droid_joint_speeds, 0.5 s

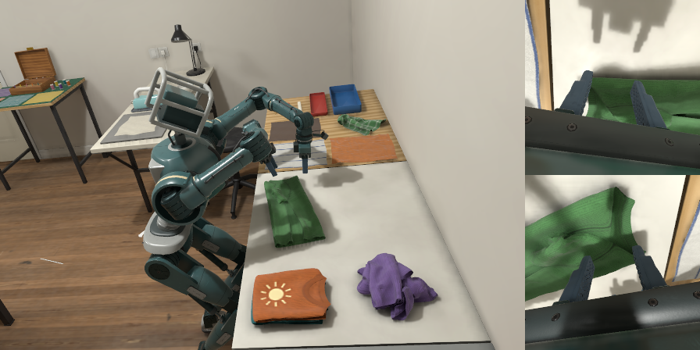R joints 114 -18 -98 90 -84 80 107, 328 178 80, 31 1 -95, -1 100 1, 51. L joints 110 42 -108 99 108 -86 -125, 456 187 74, -7 -1 -100, 2 -100 1, 51. Torso joints 253. Base. Camera 502 -1297 950, -13 85 -51, 99 7 -14

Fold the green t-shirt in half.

[-0.04, 0.02, 0.00, 0.15, -0.03, -0.06, -0.03, 0.51, -0.02, 0.10, -0.02, 0.20, -0.01, 0.04, 0.25, 0.51, 0.000, 0.000, 0.000, 0.000]
